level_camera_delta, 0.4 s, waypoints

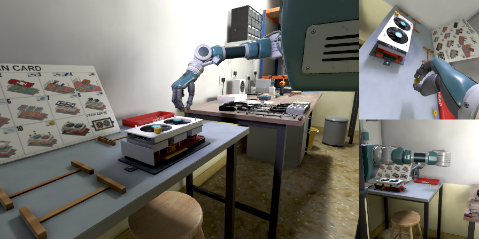R 16 117 754, 0 100 0, -83 0 -55, 11, tips 15 33 124, 24 59 125, 6 59 125, -10 41 57, -22 41 52. Base. Camera 213, -1 22 98, 100 3 0

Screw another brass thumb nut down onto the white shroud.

R475479402499475500489t499506498i499497499m500495498r500501499l500501499 B500500500
